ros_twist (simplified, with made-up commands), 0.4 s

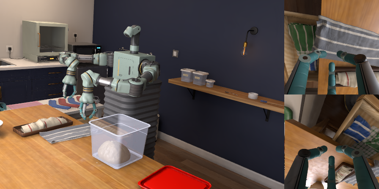R 464 -194 1008, 17 1 -99, 1 100 1, 27, tips 0 -22 147, 19 11 146, -18 10 146. L 551 164 982, 6 4 -100, 79 61 7, 32, tips 0 24 146, 21 -12 146, -21 -12 147. Base. Camera 1530 1517 1579, -71 -66 -25, -70 71 9

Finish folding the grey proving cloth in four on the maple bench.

right_twist: {linear: {x: 0.000, y: 0.000, z: 0.000}, angular: {x: 0.00, y: 0.00, z: 0.00}}
right_gripper: {position: 0.026}
right_thumb: {thumb_x: 0.000, thumb_y: 0.000, thumb_z: 0.000}
right_index: {index_x: 0.000, index_y: 0.000, index_z: 0.000}
right_middle: {middle_x: 0.000, middle_y: 0.000, middle_z: 0.000}
left_twist: {linear: {x: 0.132, y: 0.022, z: -0.030}, angular: {x: -0.08, y: 0.04, z: 0.54}}
left_gripper: {position: 0.032}
left_thumb: {thumb_x: 0.000, thumb_y: 0.000, thumb_z: 0.000}
left_index: {index_x: 0.000, index_y: 0.000, index_z: 0.000}
left_middle: {middle_x: 0.000, middle_y: 0.000, middle_z: 0.000}
cmd_vel: {linear: {x: 0.000, y: 0.000}, angular: {z: 0.000}}
